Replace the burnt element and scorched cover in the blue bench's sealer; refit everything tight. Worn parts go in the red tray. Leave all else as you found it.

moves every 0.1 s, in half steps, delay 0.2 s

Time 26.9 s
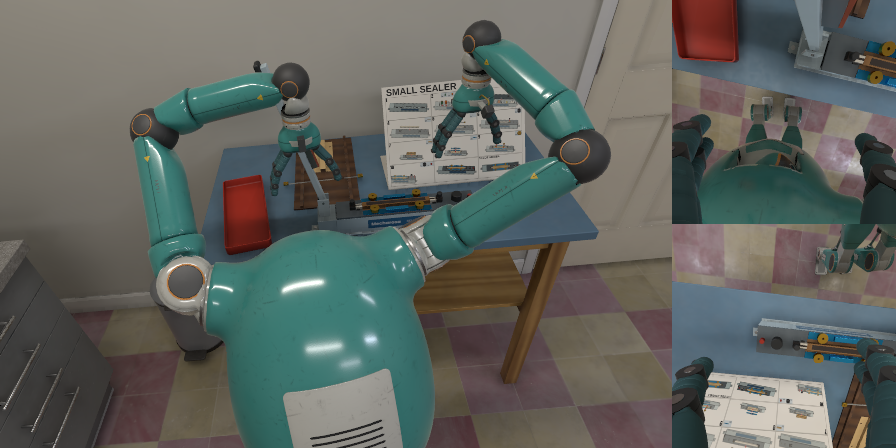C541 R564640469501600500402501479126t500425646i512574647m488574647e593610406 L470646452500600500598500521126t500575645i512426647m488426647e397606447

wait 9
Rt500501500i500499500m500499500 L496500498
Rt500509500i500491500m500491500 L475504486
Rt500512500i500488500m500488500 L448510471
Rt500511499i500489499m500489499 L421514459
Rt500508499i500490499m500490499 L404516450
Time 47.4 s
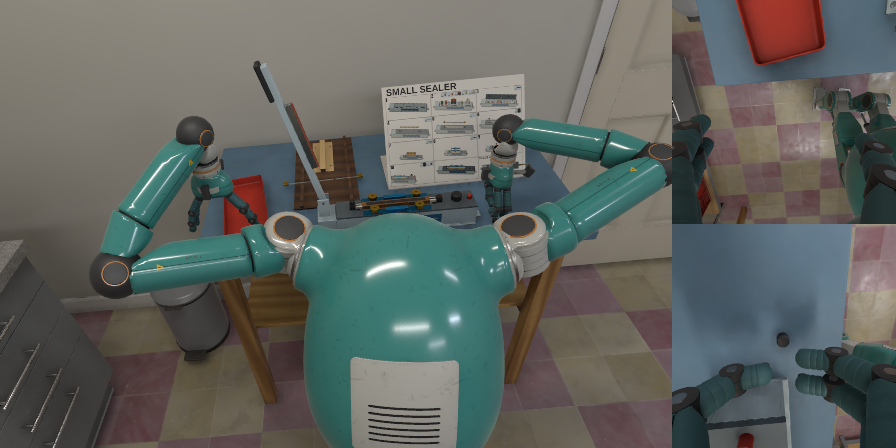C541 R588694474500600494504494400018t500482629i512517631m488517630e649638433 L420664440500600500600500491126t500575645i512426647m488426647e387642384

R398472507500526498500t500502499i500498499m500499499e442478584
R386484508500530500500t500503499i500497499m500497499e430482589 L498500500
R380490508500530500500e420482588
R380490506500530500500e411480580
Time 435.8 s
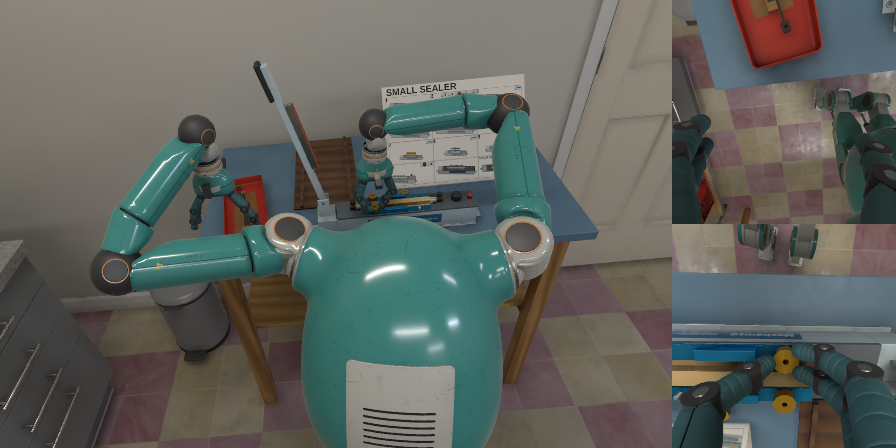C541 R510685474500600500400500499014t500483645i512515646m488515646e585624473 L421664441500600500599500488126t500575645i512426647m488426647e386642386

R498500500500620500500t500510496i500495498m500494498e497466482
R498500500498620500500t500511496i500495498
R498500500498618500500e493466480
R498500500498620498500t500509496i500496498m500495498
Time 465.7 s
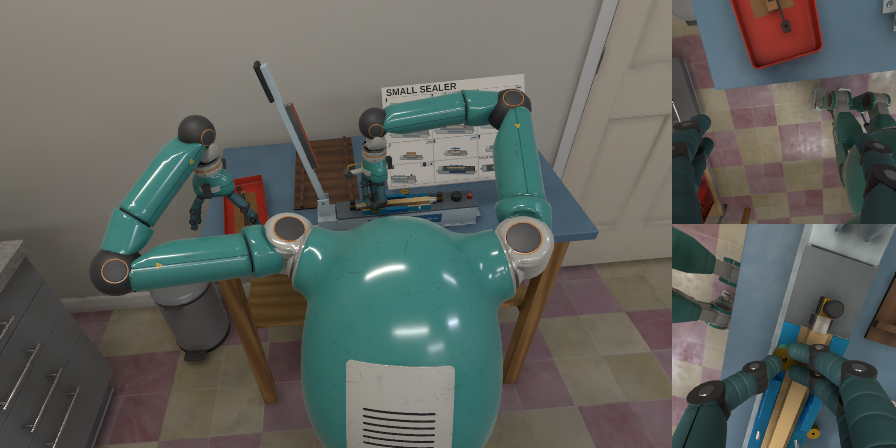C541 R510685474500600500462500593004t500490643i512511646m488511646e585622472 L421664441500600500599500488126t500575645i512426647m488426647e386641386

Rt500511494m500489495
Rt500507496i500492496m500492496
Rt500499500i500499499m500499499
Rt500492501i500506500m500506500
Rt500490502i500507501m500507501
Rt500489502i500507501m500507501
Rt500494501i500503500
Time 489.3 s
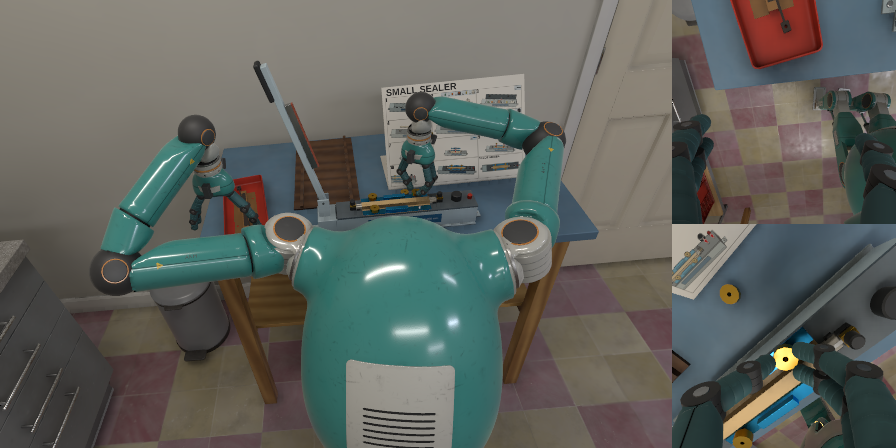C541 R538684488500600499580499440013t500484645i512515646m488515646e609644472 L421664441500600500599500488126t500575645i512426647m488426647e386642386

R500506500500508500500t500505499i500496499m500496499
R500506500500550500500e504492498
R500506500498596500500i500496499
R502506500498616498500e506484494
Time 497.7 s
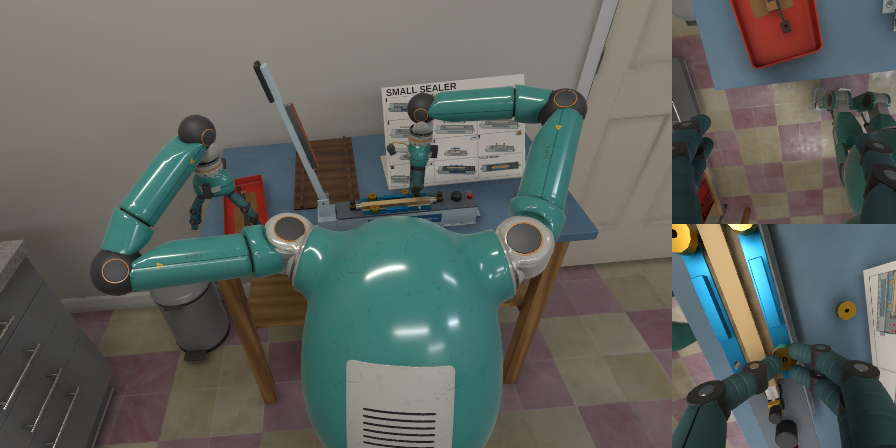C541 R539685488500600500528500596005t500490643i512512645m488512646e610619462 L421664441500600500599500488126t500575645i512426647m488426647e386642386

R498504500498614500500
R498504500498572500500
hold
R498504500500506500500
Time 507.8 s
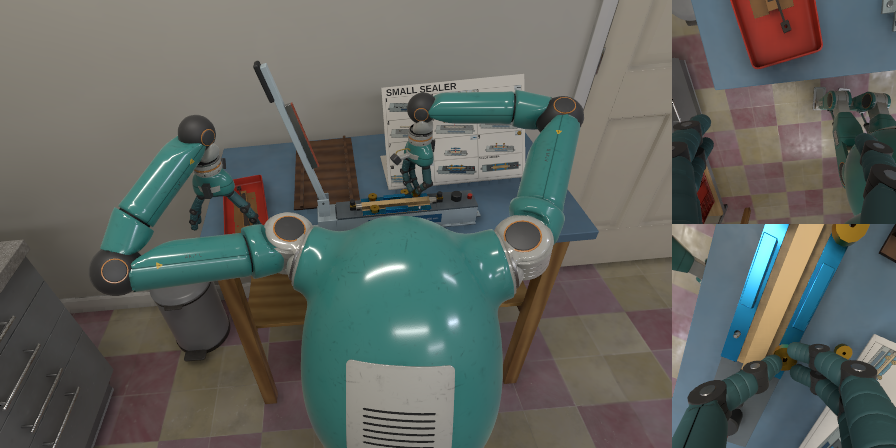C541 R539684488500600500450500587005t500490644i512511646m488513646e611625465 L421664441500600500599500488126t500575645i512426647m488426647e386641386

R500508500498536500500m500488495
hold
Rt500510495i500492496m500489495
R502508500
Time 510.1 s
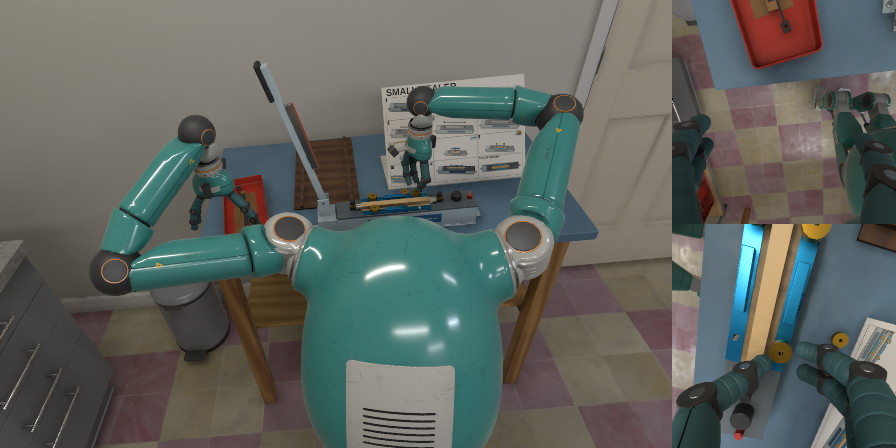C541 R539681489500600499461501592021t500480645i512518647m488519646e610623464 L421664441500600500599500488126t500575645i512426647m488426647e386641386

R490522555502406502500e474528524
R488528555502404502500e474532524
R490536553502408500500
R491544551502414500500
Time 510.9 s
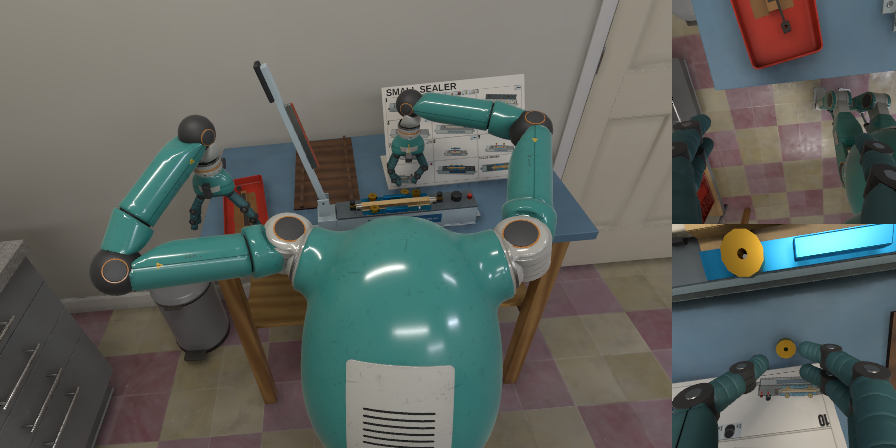C541 R535693509500600499400500501027t500477646i512521647m488522646e601637474 L421664441500600500599500488126t500575645i512426647m488426647e386642386

R500502500500498500500
hold
hold
R500516500
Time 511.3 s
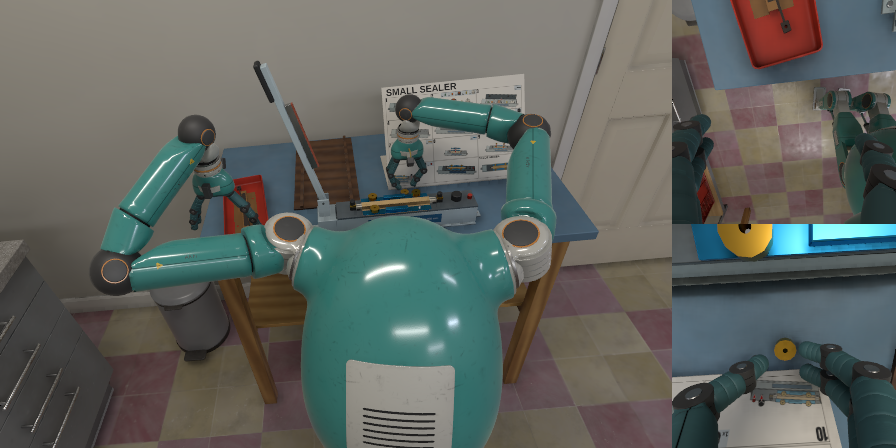C541 R535696510500600499400500495027t500477646i512521647m488522646e601640474 L421664441500600500599500488126t500575645i512426647m488426647e386642386

R500530500e500508502
R500530500
R500520500
R500516498
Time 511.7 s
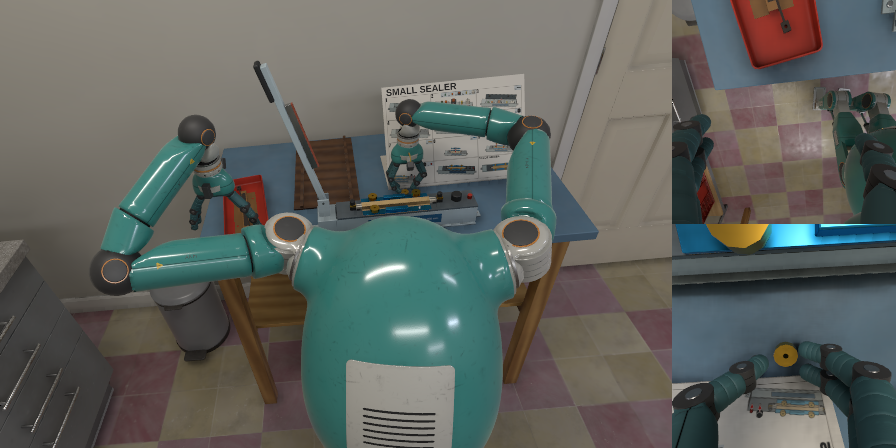C541 R535700510500600499400500495027t500477646i512521647m488522646e601641475 L421664441500600500599500488126t500575645i512426647m488426647e386642386

R500514498
R500508500
hold
Rt500504500i500495500m500496500
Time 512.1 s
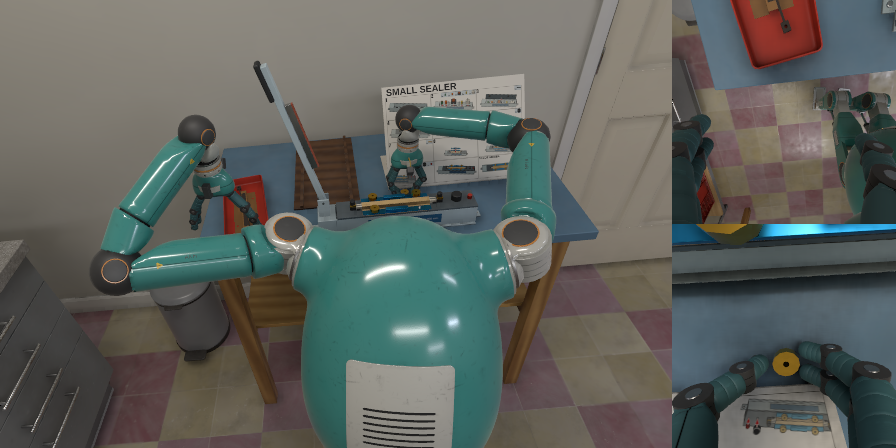C541 R535703510500600499400500495027t500477646i512521647m488522646e601643475 L421664441500600500599500488126t500575645i512426647m488426647e386642386

Rt500505500
Rt500505500i500495500m500496500
Rt500505500i500495500m500495500
Rt500504500
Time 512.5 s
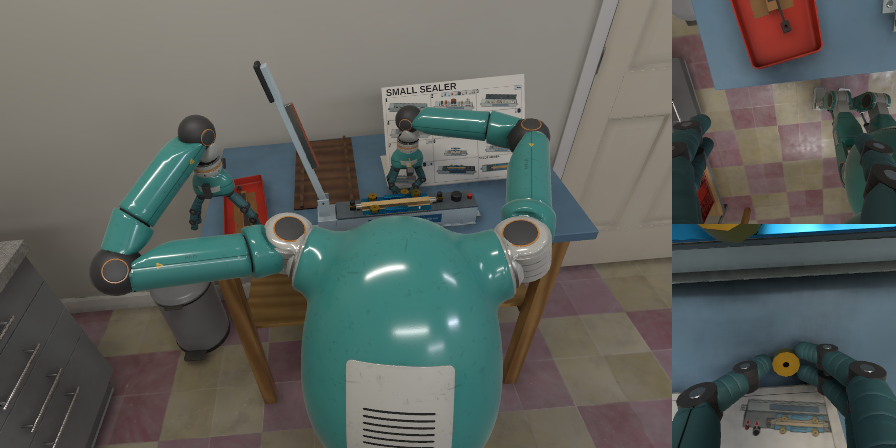C541 R535703510500600499400500495020t500481645i512517647m488519646e601643475 L421664441500600500599500488126t500575645i512426647m488426647e386642386

Rt500501500i500499500m500499500
Rt500504498i500497498m500498499
Rt500507497i500494498m500495498
Rt500509496i500493497m500494497
Rm500494498
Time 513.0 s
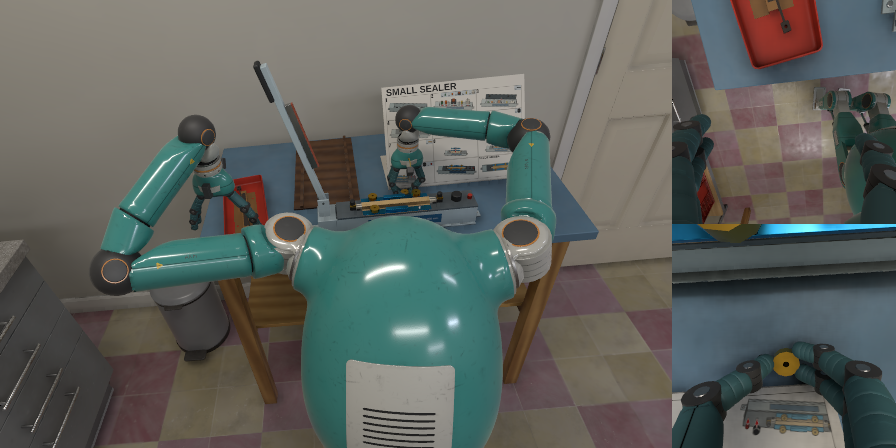C541 R535703510500600499400500495016t500483646i512516647m488517647e601643475 L421664441500600500599500488126t500575645i512426647m488426647e386642386

Ri500493498m500494498
hold
hold
R500484500
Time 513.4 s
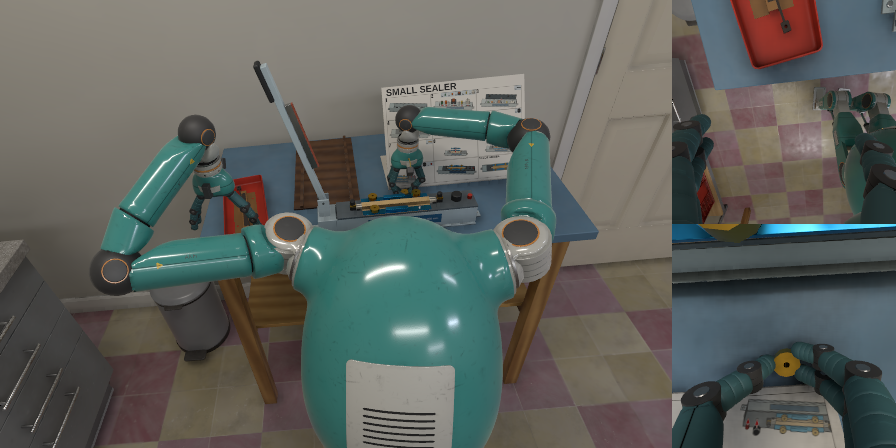C541 R535703510500600499400500495014t500484645i512515647m488517646e601643475 L421664441500600500599500488126t500575645i512426647m488426647e386642386

R500466500
R500442496
R501426488500496500500
R504422470500486500500e509458485
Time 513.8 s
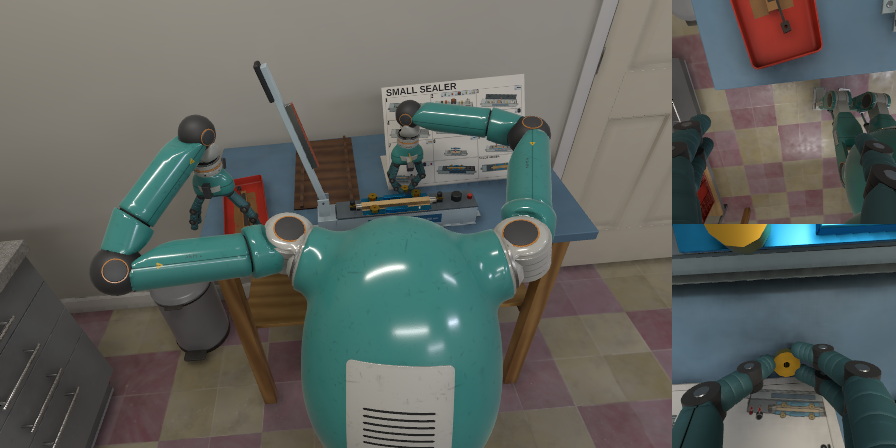C541 R535698510500600499400500495014t500484645i512515647m488517646e601641475 L421664441500600500599500488126t500575645i512426647m488426647e386642386

R508434447498478500500e521460481
R511452423498468500500
R514470405498460500500
R515478397498458498500
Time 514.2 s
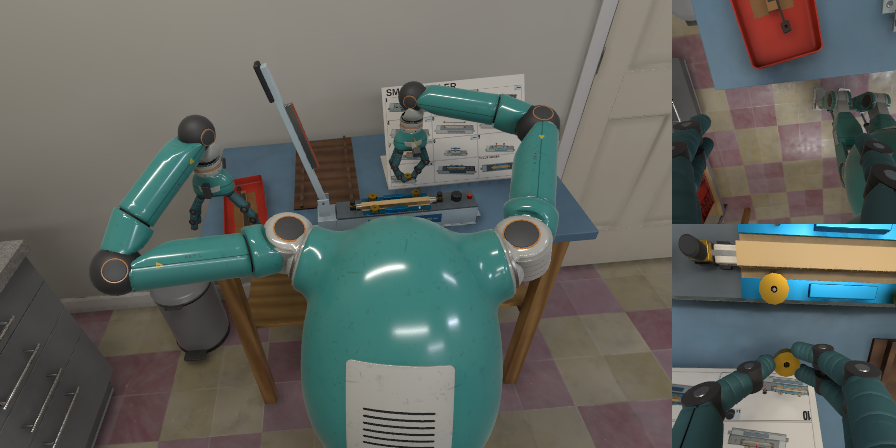C541 R536684504500600499401500487014t500484645i512515647m488517646e604633472 L421664441500600500599500488126t500575645i512426647m488426647e386641386

R515482403496460498500e531486480
R513486421496466500500e523486482
R508492443498476500500
R504496470498488500500
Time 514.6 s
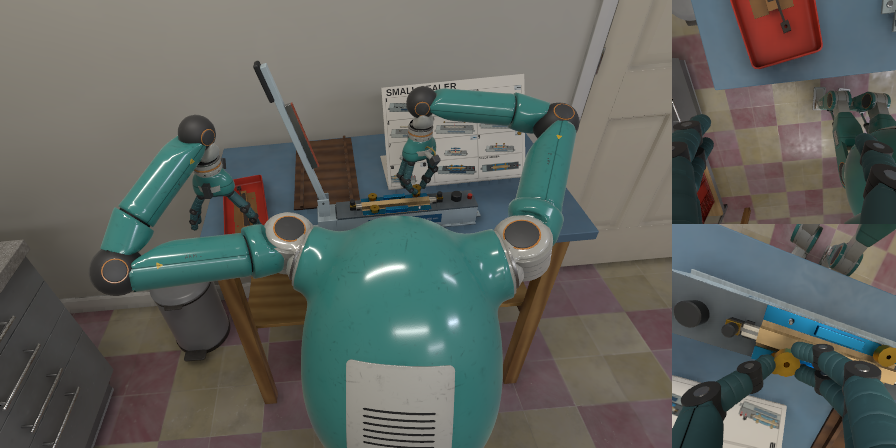C541 R539678481501600498411500455014t500484645i512515647m488517646e611630467 L421664441500600500599500488126t500575645i512426647m488426647e386641386

hold
hold
hold
hold
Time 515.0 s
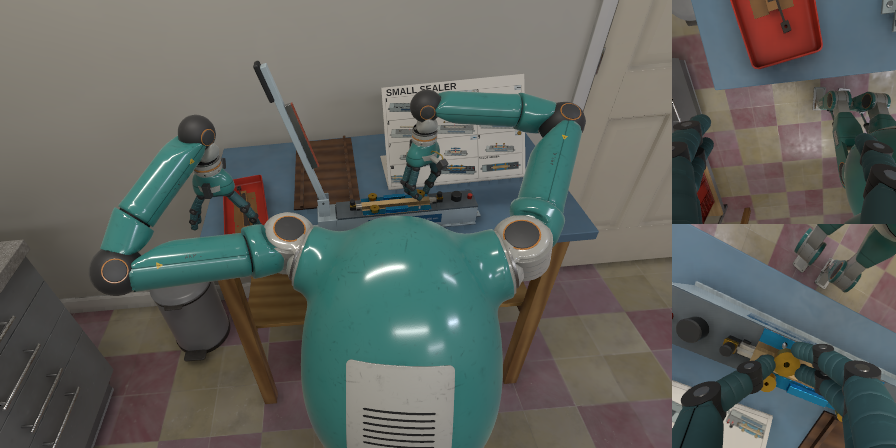C541 R540677475501600497415500448014t500484645i512515647m488517646e613629465 L421664441500600500599500488126t500575645i512426647m488426647e386641386

R500504500
R500508502
R500512502498500500500
R500512500
R500510500
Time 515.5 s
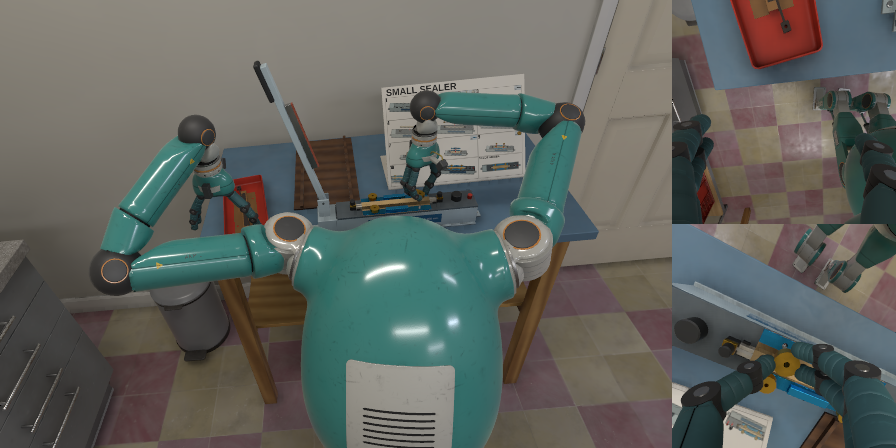C541 R540678475501600497414499448014t500484645i512515647m488517646e613629466 L421664441500600500599500488126t500575645i512426647m488426647e386641386

R500510502
R500512502
R500512500
R500510500
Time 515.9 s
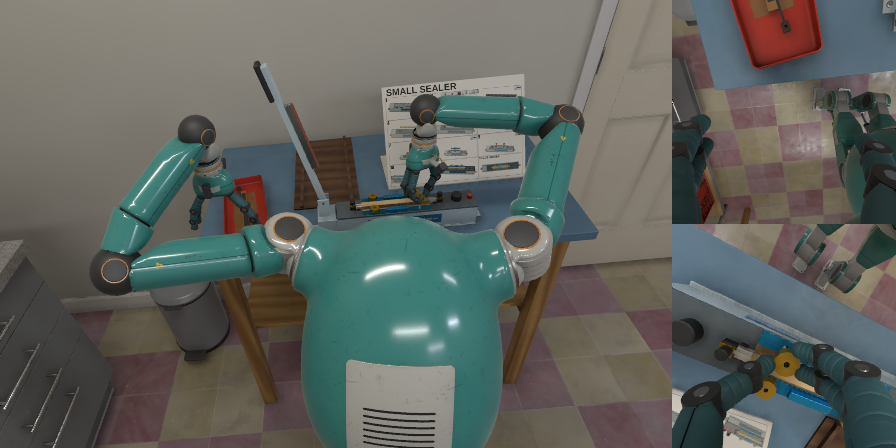C541 R540681475501600496415499448014t500484645i512515647m488517646e613631466 L421664441500600500599500488126t500575645i512426647m488426647e386641386

R500508500
R500508500
R500510500
R500510500
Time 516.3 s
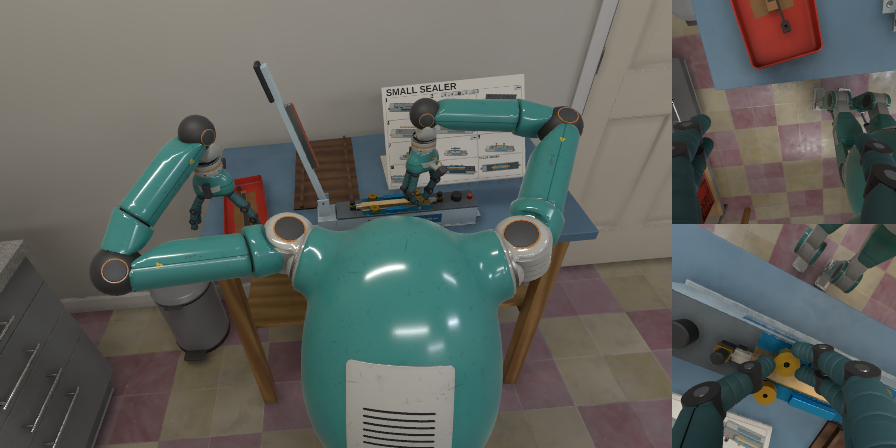C541 R540683475501600496415499448014t500484645i512515647m488517646e614632466 L421664441500600500599500488126t500575645i512426647m488426647e386641386

R500510500
R500510500
R500510500
hold
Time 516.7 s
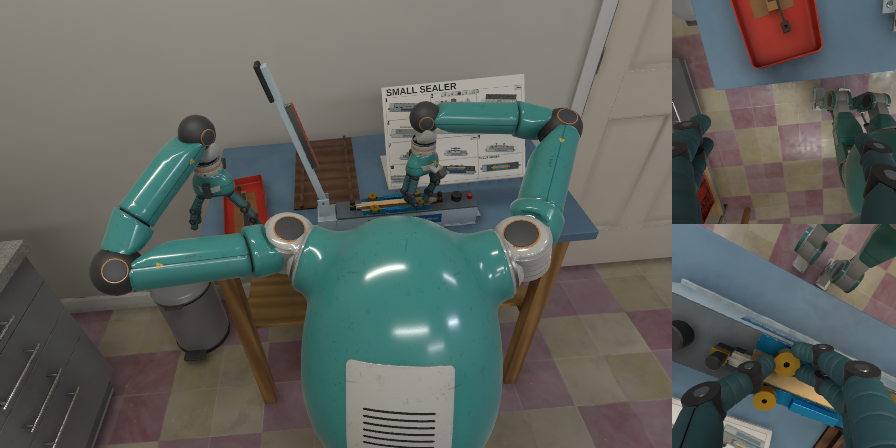C541 R540685475501600496415499448014t500484645i512515647m488517646e614633467 L421664441500600500599500488126t500575645i512426647m488426647e386641386

R500500500
hold
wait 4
R500500502500514500500
R500500500500532500500
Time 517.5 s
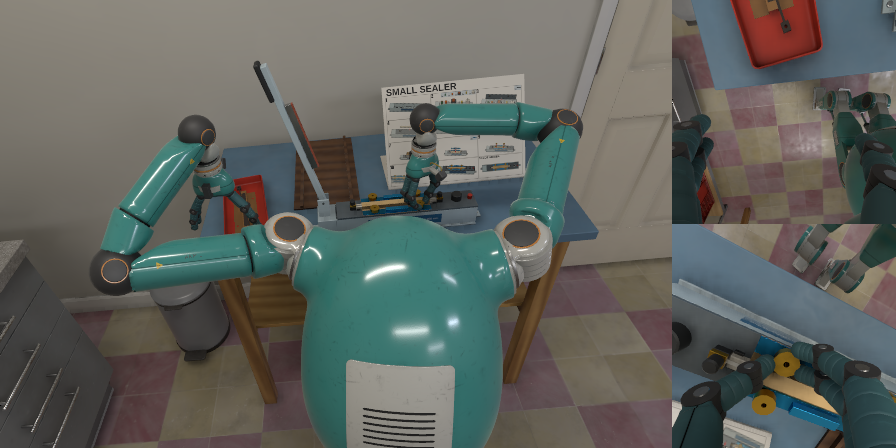C541 R540686475501600496415499448014t500484645i512515647m488516646e614634467 L421664441500600500599500488126t500575645i512426647m488426647e386641386

R500500500500552498500
R500502500498562498500
R500500500498544500500t500507498i500492497
hold
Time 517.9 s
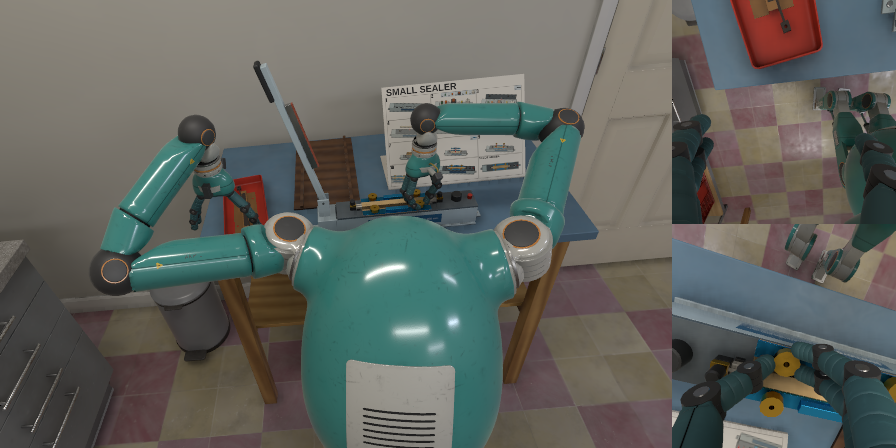C541 R540686475500600496405499468014t500484645i512515647m488516646e614633466 L421664441500600500599500488126t500575645i512426647m488426647e386641386

hold
hold
R498490502506500500500t500504499i500496499m500497500
R496480502510492499500t500500499i500500501m500500501
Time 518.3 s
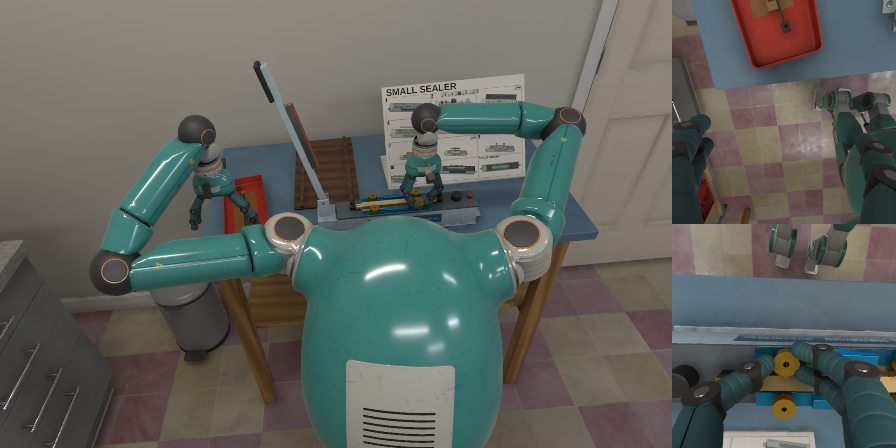C541 R540686475499600495401499487014t500484645i512514647m488516646e615632466 L421664441500600500599500488126t500575645i512426647m488426647e386641386

R496482502508454499500t500499500i500501500m500502500e498494500
R498492500502412500500t500497500i500503500m500504500e496510506
R500500500500392500500t500496501i500505500e499518508
R500502502500388502500t500497500
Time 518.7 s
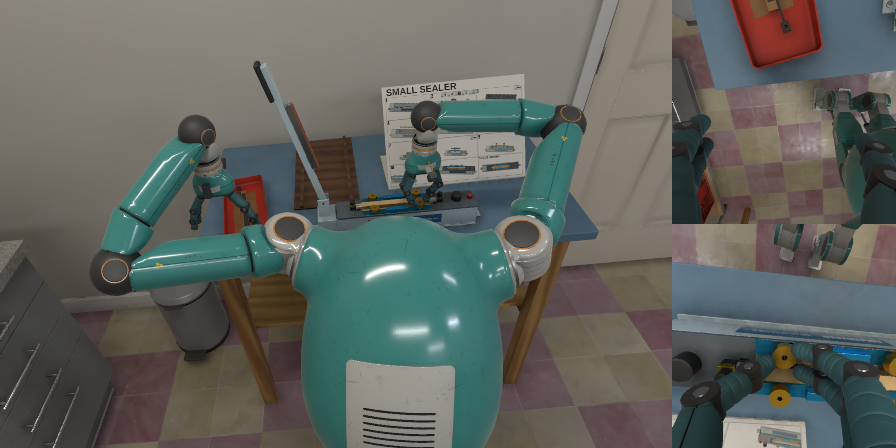C541 R540683475500600500404500473014t500483645i512515647m488516647e614631466 L421664441500600500599500488126t500575645i512426647m488426647e386641386

R498502500500388502500t500498500
R498500500502388500500t500501500i500498499e493522511
R498500500502390500500i500498499m500498500
R498500500500388502500e493520509
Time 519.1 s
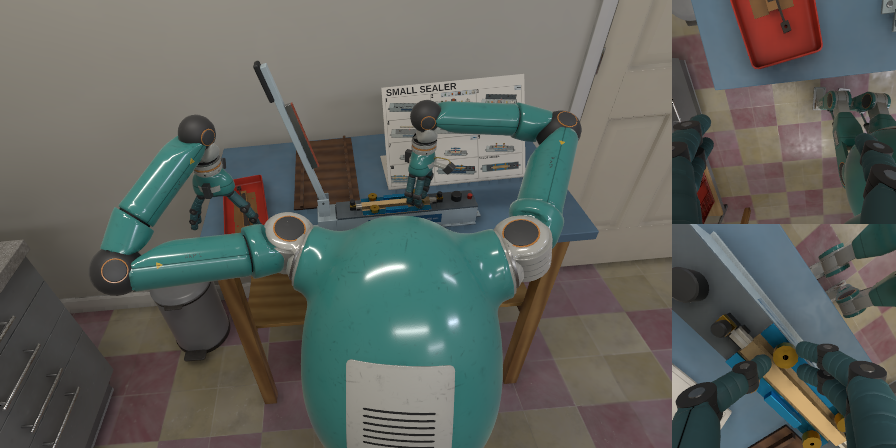C541 R539683475500600500454499411022t500480645i512519647m488519646e614636468 L421664441500600500599500488126t500575645i512426647m488426647e386641386

R500500500500388502500
R500500500502388502500e498506502
R498502500502388500500e496494500
R498502498502394500500
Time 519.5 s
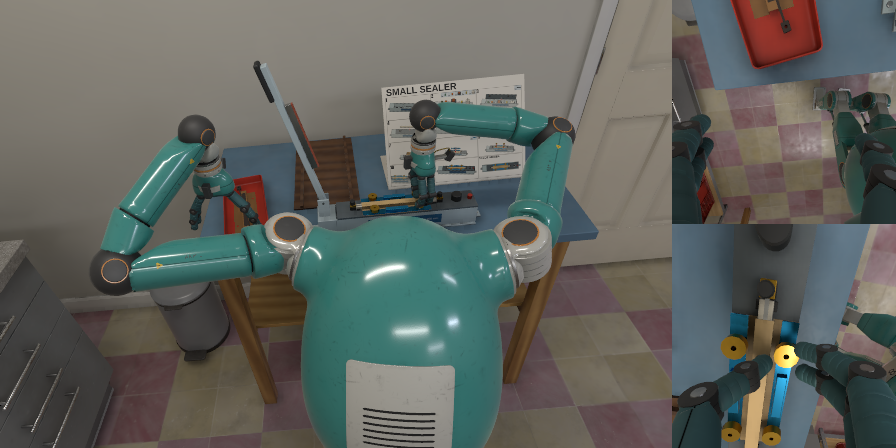C541 R539683476500600500525500403019t500481646i512517646m488518646e613640470 L421664441500600500599500488126t500575645i512426647m488426647e386641386

R500508498500434500500t500504499i500498500m500498500
R500514500500476500500t500503500i500497500m500497500
Rt500505500i500496500m500495500
R500506500t500501500i500499500m500499500
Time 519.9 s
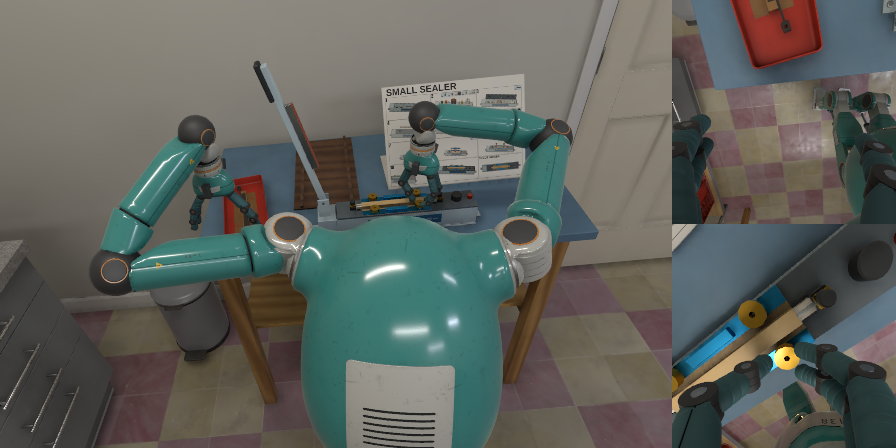C541 R539684475500600500587500450018t500482645i512517646m488517646e612642470 L421664441500600500599500488126t500575645i512426647m488426647e386641386

Rt500505498i500496498m500496498
Rt500509496i500493497m500493497
Rt500510496i500492497m500492497
R500500502500510500500
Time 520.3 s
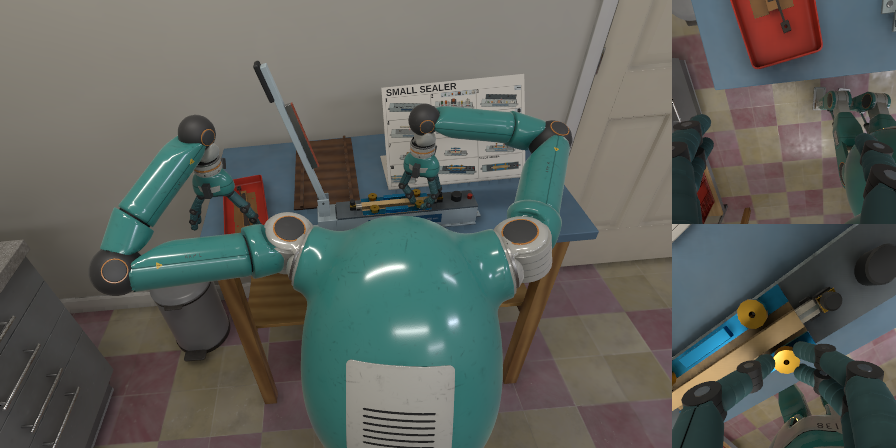C541 R539685475501600500588500452016t500483646i512516647m488516647e612643470 L421664441500600500599500488126t500575645i512426647m488426647e386641386

R500500502500550500500i500493498e502488496
R500500502500594500500t500507497i500494498m500494498
R502502502500614500500t500505498i500495498e505474490
R502502500498620500500t500506498i500493498
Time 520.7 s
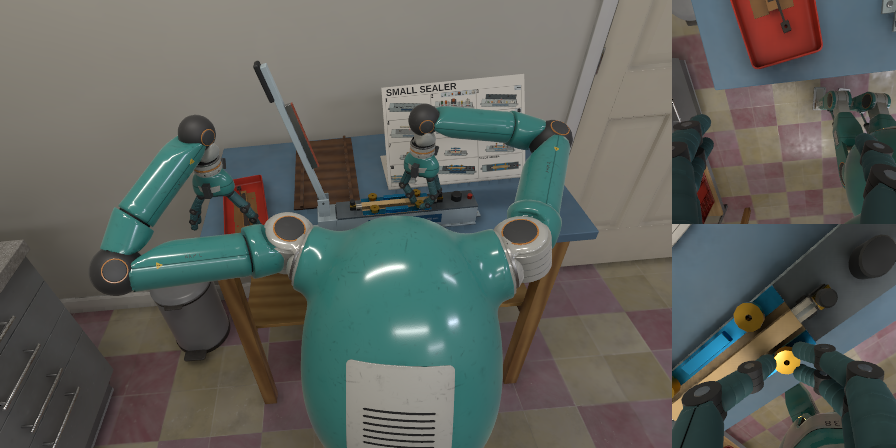C541 R539685475500600500579500439014t500485645i512516646m488516646e612642470 L421664441500600500599500488126t500575645i512426647m488426647e386641386

R502502500498620498500t500508497m500493497
R500502500498620498500e499474492
R500502500498620500500
R500502498498620500500i500492497m500493498
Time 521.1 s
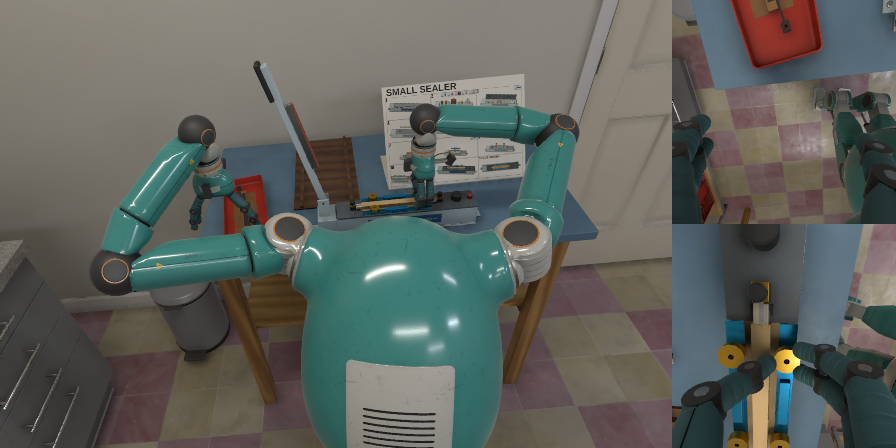C541 R539685476500600500505500400014t500485645i512516646m488515646e614637468 L421664441500600500599500488126t500575645i512426647m488426647e386642386

R500502498498620500500e499476490
R498502498498620500500
R498502498498620500500
R498500500498620500500e499472488
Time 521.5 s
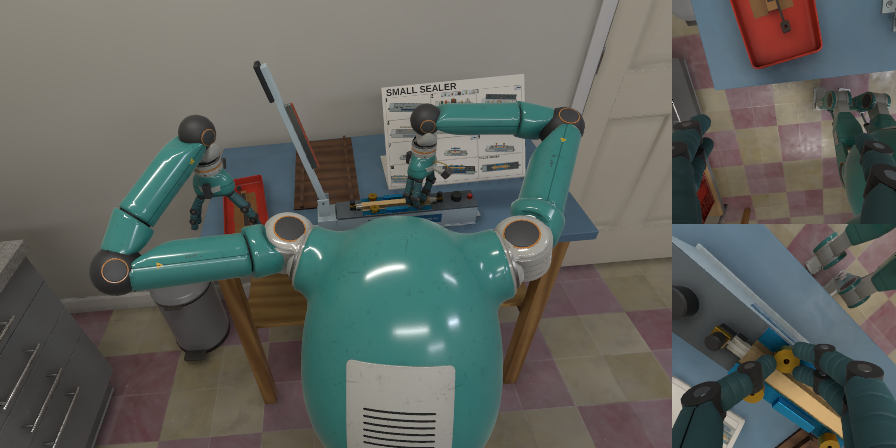C541 R540685476500600500426501433013t500485645i512516646m488515646e614631466 L421664441500600500599500488126t500575645i512426647m488426647e386641386

R498500500498620500500
R498500500498620500500
R498500504500620498500t500510496i500497499e497472488
R498502502498620498500
